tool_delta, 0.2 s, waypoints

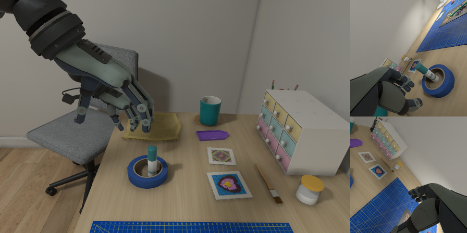R -84 174 303, 0 100 0, 100 0 3, 81, tips 13 -10 103, 18 89 104, 3 90 105, -11 90 102. L -121 351 567, 24 97 -8, -92 26 30, 26, tips 13 -20 105, 18 -59 106, 4 -59 106, -11 -58 102. Camera 1208, 2 48 88, 100 -5 0

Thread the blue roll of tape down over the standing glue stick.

done
